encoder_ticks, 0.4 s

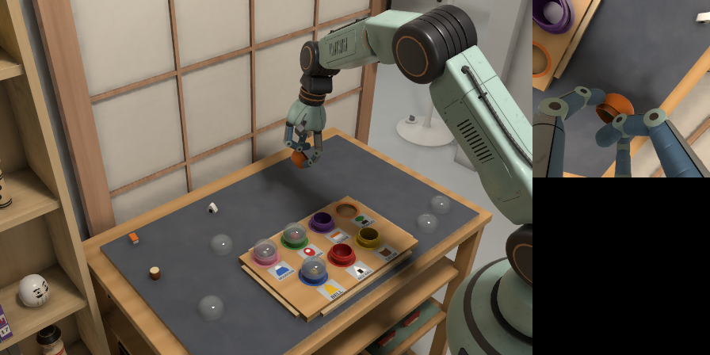R joints 96 42 80 25 58 -25, -35 -609 126, 17 -8 -98, 9 -99 9, 42, tips 0 -30 145, -16 -9 110, -31 22 147. Torso joints 160. Base. Camera 727 209 861, -51 -63 -58, -78 63 0
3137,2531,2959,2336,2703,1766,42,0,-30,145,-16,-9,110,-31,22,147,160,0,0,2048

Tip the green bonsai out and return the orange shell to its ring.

3187,2561,2961,2509,2728,1556,27,0,-25,144,-16,-9,110,-26,15,146,160,0,0,2048
